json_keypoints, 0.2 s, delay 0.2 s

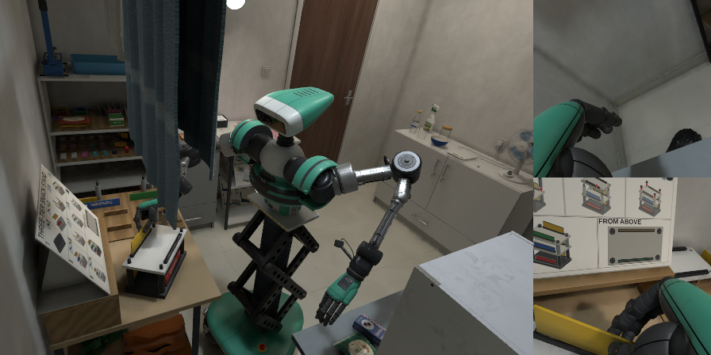R 539 -148 183, 33 24 -91, 67 -74 5, 0, tips 14 41 125, 23 54 126, 6 55 125, -10 43 56, -22 42 51. L 171 482 151, -5 0 -100, -100 -1 5, 96, tips 15 12 123, 21 -106 124, 4 -106 125, -13 -107 122, -28 -104 102. Base. Camera 908 877 1014, -60 -65 -47, -77 62 13
{"right": {"points": [499.5, -176.9, 292.8, 532.5, -140.4, 182.9, 545.9, -155.2, 183.8], "thumb": [14.3, 41.1, 124.5], "index": [23.2, 53.8, 125.6], "middle": [6.2, 54.5, 124.7], "ring": [-10.3, 43.1, 56.1], "little": [-21.9, 41.5, 51.1]}, "left": {"points": [176.9, 482.3, 271.0, 113.5, 481.1, 153.8, 229.4, 482.6, 148.5], "thumb": [15.1, 12.0, 123.1], "index": [21.1, -105.7, 124.2], "middle": [4.0, -106.2, 125.3], "ring": [-12.5, -106.9, 121.6], "little": [-28.1, -104.4, 102.2]}, "base": [0.0, 0.0, 0.000]}

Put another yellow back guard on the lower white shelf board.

{"right": {"points": [504.1, -171.3, 290.7, 534.0, -138.7, 178.7, 547.4, -153.6, 179.8], "thumb": [15.6, 56.2, 118.7], "index": [21.7, 46.7, 123.1], "middle": [5.7, 47.7, 121.2], "ring": [-10.6, 42.7, 55.6], "little": [-21.2, 40.6, 52.0]}, "left": {"points": [176.9, 482.3, 270.7, 113.4, 481.2, 153.5, 229.3, 482.7, 148.2]}, "base": [-0.1, 0.0, 0.000]}
